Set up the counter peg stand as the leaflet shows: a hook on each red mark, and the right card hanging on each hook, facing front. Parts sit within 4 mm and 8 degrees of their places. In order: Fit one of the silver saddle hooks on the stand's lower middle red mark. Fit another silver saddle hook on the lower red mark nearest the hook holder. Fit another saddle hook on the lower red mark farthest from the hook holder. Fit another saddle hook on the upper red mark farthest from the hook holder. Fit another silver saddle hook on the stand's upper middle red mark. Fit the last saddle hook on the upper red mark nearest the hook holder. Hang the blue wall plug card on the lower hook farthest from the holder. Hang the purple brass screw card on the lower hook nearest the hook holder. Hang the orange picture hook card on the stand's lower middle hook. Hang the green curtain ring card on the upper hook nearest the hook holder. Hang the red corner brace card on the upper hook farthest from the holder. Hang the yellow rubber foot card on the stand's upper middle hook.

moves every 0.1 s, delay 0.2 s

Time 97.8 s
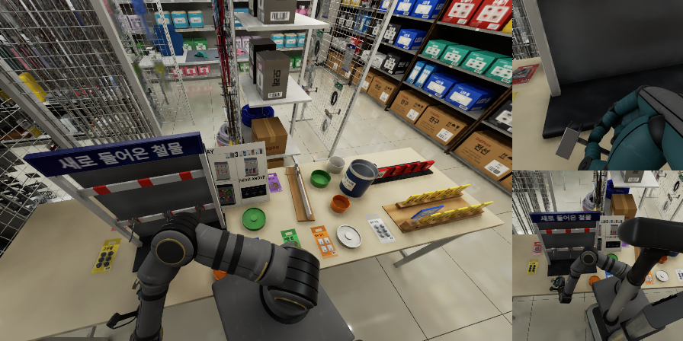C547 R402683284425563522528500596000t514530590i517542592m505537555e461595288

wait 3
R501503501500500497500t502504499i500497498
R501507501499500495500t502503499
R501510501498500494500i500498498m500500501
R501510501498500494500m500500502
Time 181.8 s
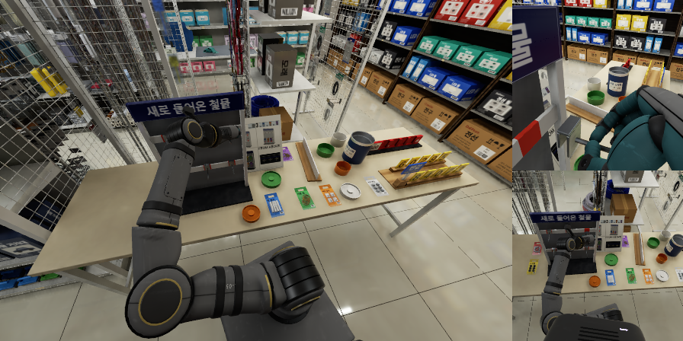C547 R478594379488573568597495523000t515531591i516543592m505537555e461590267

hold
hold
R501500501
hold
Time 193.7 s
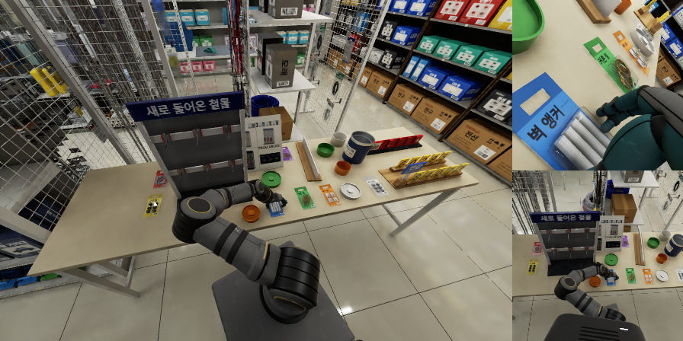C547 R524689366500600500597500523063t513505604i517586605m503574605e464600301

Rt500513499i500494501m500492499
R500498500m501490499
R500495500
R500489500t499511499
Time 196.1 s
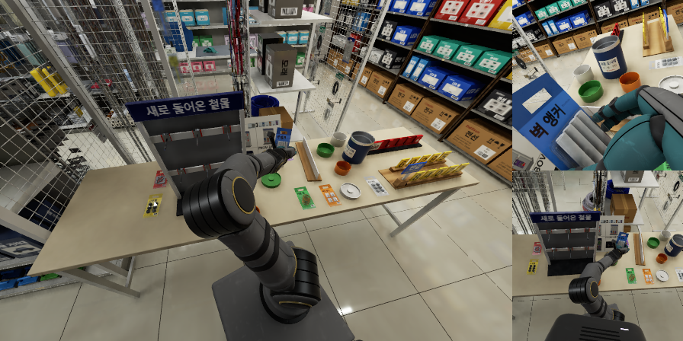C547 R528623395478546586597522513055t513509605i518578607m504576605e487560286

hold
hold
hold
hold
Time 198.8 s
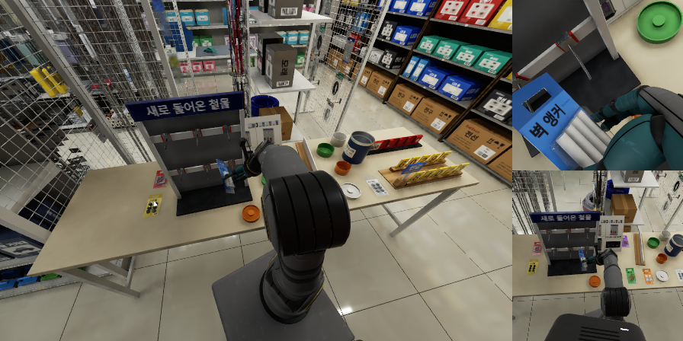C547 R470630353411543483529581551055t513509605i518578607m504576605e518549281

R438523473500491504500
R442523476502494503500
R446523478504497502500
R452522481506500501500
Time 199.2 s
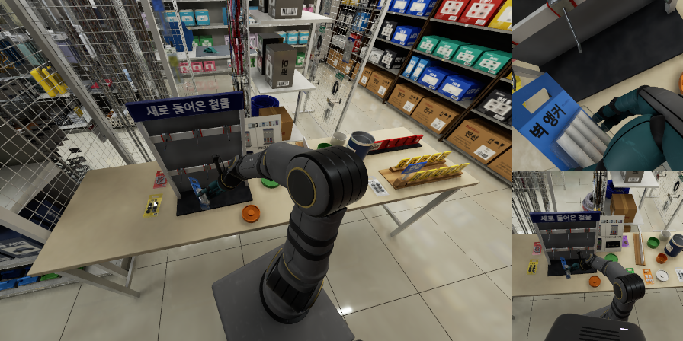C547 R447639342413538468517583552055t513509605i518578607m504576605e526553296

R457520484508503500500
R464517487509505500500
R469515490509507500500
R476512492509508500500
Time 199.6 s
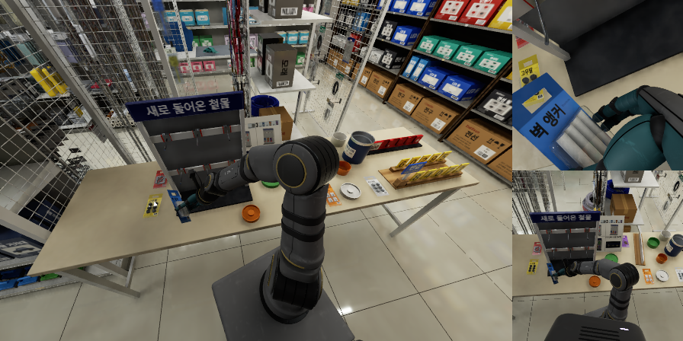C547 R432647335413539469516580557055t513509605i518578607m504576605e520556304

R480510494510509499500
R484509496511511499500
R485509498513513499500
R488509499514515498500
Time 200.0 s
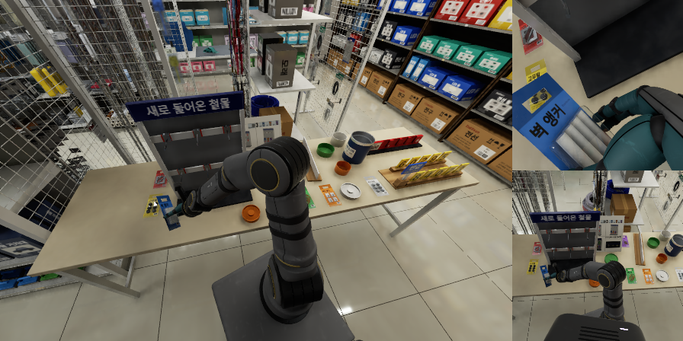C547 R421652332411543484523572565055t513509605i518578607m504576605e506557301

R490509500516517498500
R494508502517519498500
R496508504517519498500
R498507505517520498500
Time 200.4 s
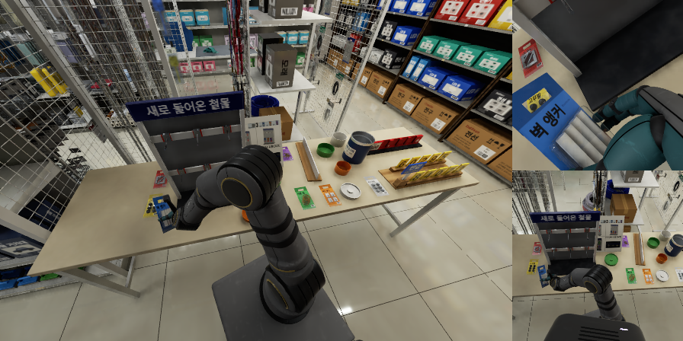C547 R417656333411545508537559572055t513509605i518578607m504576605e494559297

R499506506518521498500
R502506507519522498500
R503506509520523498500
R505506511522525498500e463537500
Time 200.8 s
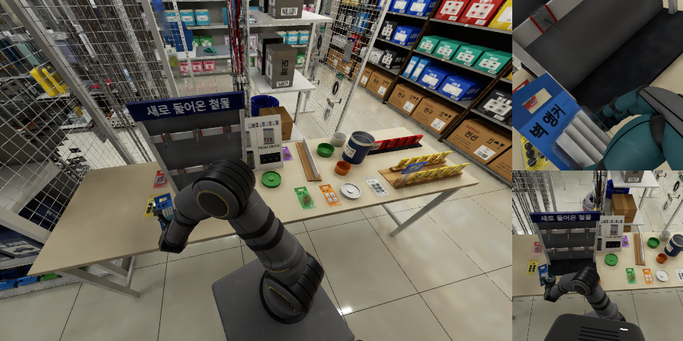C547 R416658336418542539556542571055t513509605i518578607m504576605e483567297

R506505513523526498500
R508505516524526498500
R508504518524526498500
R508504521524525498500
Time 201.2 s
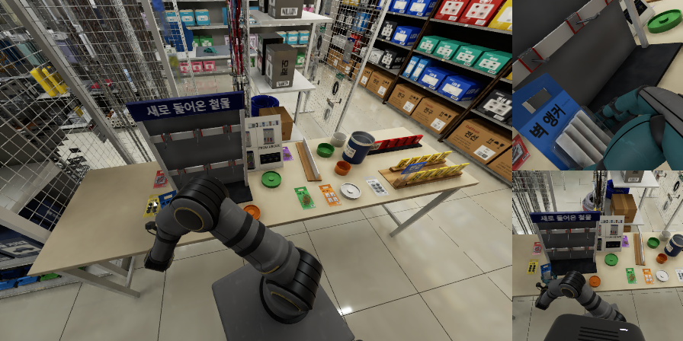C547 R419660341437529572578522559055t513509605i518578607m504576605e470581296

R508504522522524498500
R508503522519520499500
R506502520515516499500
R504500519511511500500
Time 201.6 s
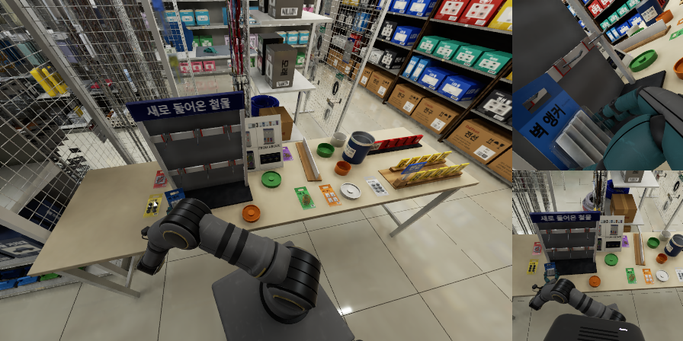C547 R422661348460509591592507539055t513509605i518578607m504576605e463595295

R502500518508507500500
R501500513
hold
R500499502500500500500
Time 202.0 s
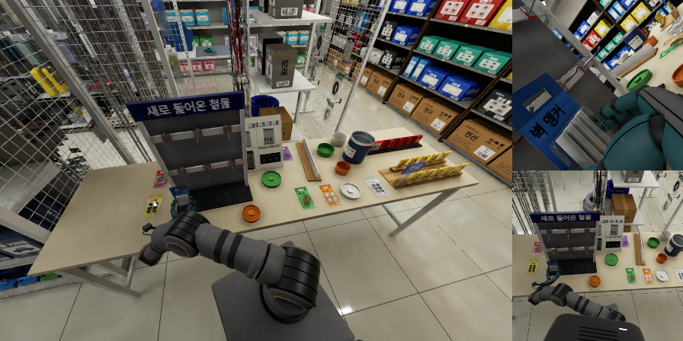C547 R424661356477494597597501523055t513509605i518578607m504576605e460609296

hold
hold
R501500506501499499500
R500500513502499498500
R500501518
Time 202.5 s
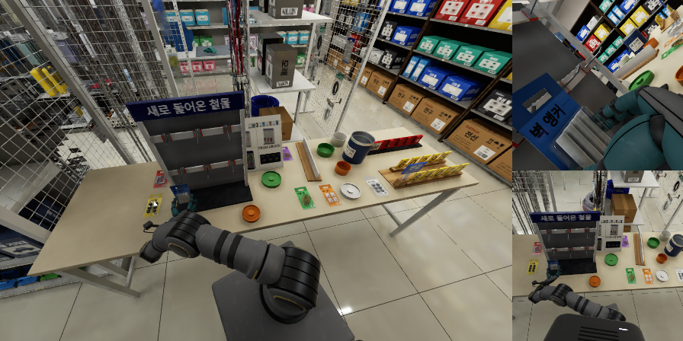C547 R423661357477493597597500523055t513509605i518578607m504576605e460609296

R498501520
R497501521
R497502522
R497501521
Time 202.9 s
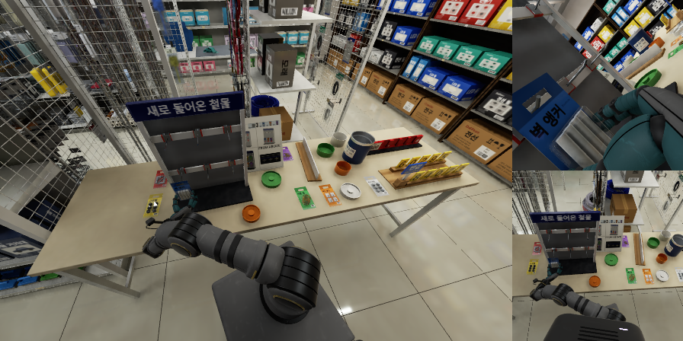C547 R423661363476492597597498524055t513509605i518578607m504576605e461613298

R498502517
R498502511
R500504505
hold
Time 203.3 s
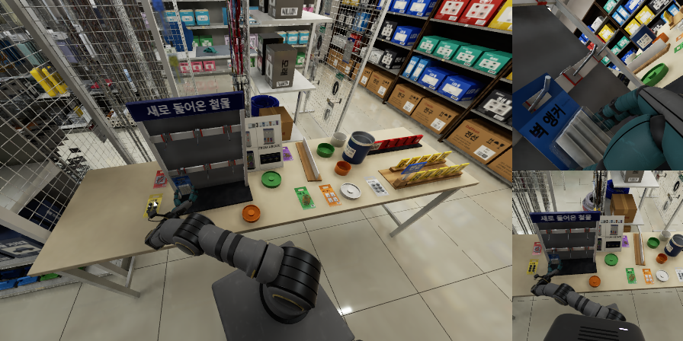C547 R421662370476492597597498524055t513509605i518578607m504576605e462617299

hold
R501501500
hold
hold
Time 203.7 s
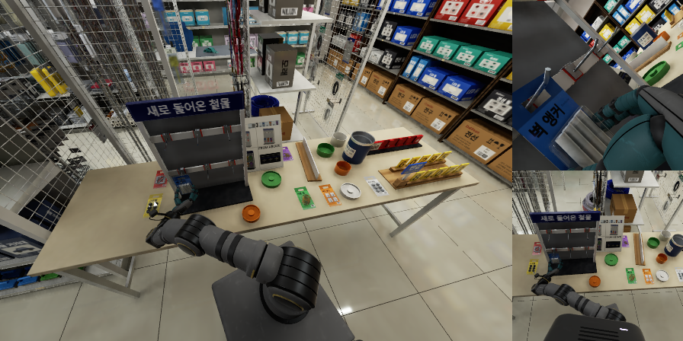C547 R421663370476492597597498524056t514508605i518578607m504576605e461618300

Rt499506500m499495500
Rt499500500i499500500m499500500
Rt500499500i500501500m500501500
Rt500499500i500502500m500502500
Rt500498500i500503500m501502500
Rt500497500i500503500m500503500
Ri500501500
Rt499493500i500502500
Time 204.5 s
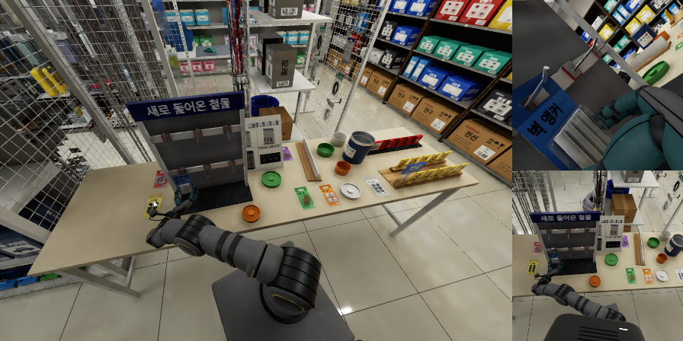C547 R421663370476492597597498524061t514506605i517581607m504578605e462618299

R502499496
R503499489t499495500i500501499
R508499480500501502500i500500499
R516499473499503504500i500501499
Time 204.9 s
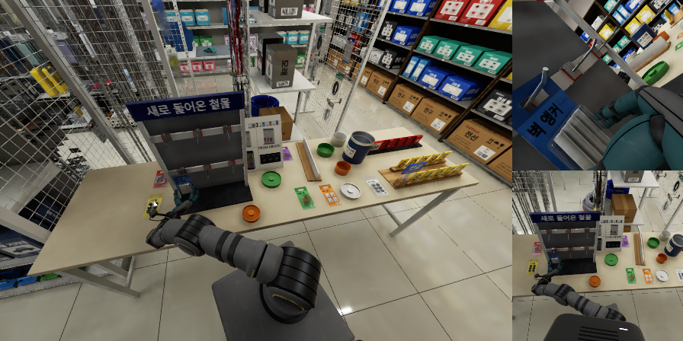C547 R422663369476492597597498524068t513500605i517581607m504580605e462618299

R529498475497508508500i500503499e504471504
R543496482495512513500i501504498
R557495493492516518500i501504498
R568494500491519521500i500504498
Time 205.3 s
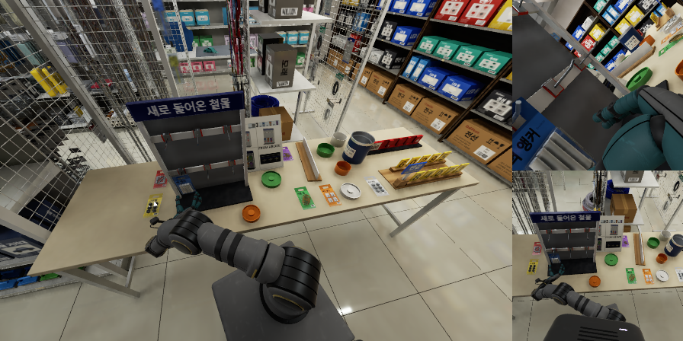C547 R429663361481493598598505519068t512499605i517579607m504580605e461611298

R574493505490521523500i500504498
R576492509490522524500i500504498
R576492511490522524500i500504498
R577492513490522524500i500504498
